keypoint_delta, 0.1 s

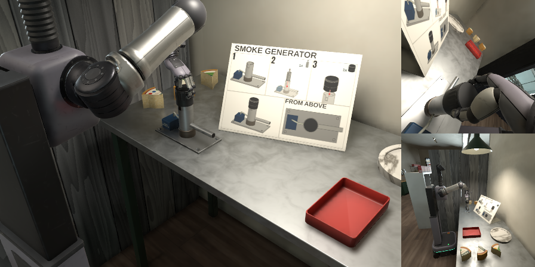R -80 547 1148, -1 100 0, 61 0 -79, 50, tips 14 8 104, 20 71 105, 4 71 105, -9 36 47. Base. Camera 1563, -3 52 85, 100 5 0

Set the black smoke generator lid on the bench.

R500500500490499461510499538t501546484i498474495m501476492r500500500
